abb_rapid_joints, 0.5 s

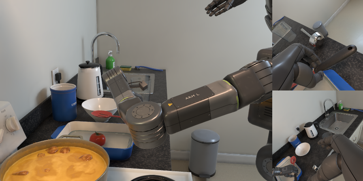R joints 117 35 -51 116 -93 97 -56, 340 -29 538, 21 74 -64, 95 -32 -7, 96, tips 15 -12 123, 21 106 124, 4 106 125, -13 107 122, -28 104 102. L joints 49 61 -43 94 103 -74 -43, 449 285 111, -6 -8 -99, -40 92 -5, 14, tips 15 -36 122, 21 -64 125, 4 -65 125, -12 -61 122, -28 -62 109. Torso joints 384. Camera -335 954 548, 73 -62 -30, -64 -77 2
T_ROB_R: MoveAbsJ [117.4,34.5,-51.1,116.3,-93.0,97.1,-56.2], vmax, fine, tool0;
T_ROB_R: g_MoveTo 96.0;
T_ROB_R: Set_thumb [14.9,-12.0,123.1];
T_ROB_R: Set_index [21.1,105.6,124.2];
T_ROB_R: Set_middle [3.9,106.3,125.3];
T_ROB_R: Set_ring [-12.5,106.7,121.6];
T_ROB_R: Set_little [-28.2,104.3,102.2];
T_ROB_L: MoveAbsJ [49.5,60.7,-43.3,93.5,102.6,-74.2,-43.1], vmax, fine, tool0;
T_ROB_L: g_MoveTo 13.9;
T_ROB_L: Set_thumb [15.3,-35.6,122.4];
T_ROB_L: Set_index [20.6,-64.4,124.8];
T_ROB_L: Set_middle [4.4,-64.5,124.6];
T_ROB_L: Set_ring [-12.4,-61.1,121.9];
T_ROB_L: Set_little [-27.8,-62.1,109.3];
Set_torso [384.5];

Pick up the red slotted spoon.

T_ROB_L: MoveAbsJ [46.0,62.8,-42.6,90.8,107.8,-80.4,-59.4], vmax, fine, tool0;
T_ROB_L: g_MoveTo 0.0;
T_ROB_L: Set_thumb [17.0,-49.8,116.8];
T_ROB_L: Set_index [20.1,-51.8,120.9];
T_ROB_L: Set_middle [4.1,-59.7,122.6];
T_ROB_L: Set_ring [-12.4,-60.6,121.8];
T_ROB_L: Set_little [-27.7,-61.8,109.3];
